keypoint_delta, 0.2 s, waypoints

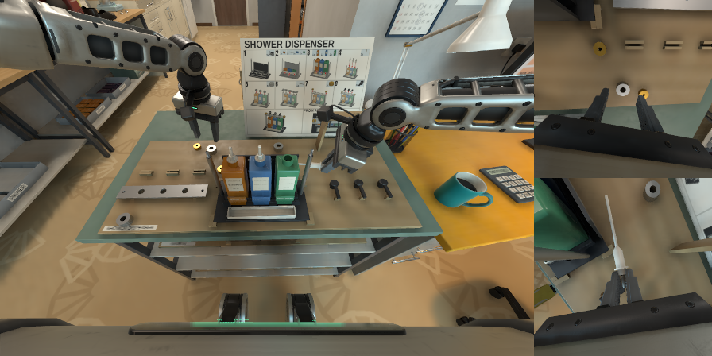R 159 352 316, -22 95 22, 26 -16 95, 11. L -180 341 428, -8 100 4, -98 -9 20, 48. Base. Head 0 52. Camera 433, 0 79 62, 100 0 0

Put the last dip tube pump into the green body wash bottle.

R462442487557498543541494521 L487531518517507479520496504 B500500500 E501500
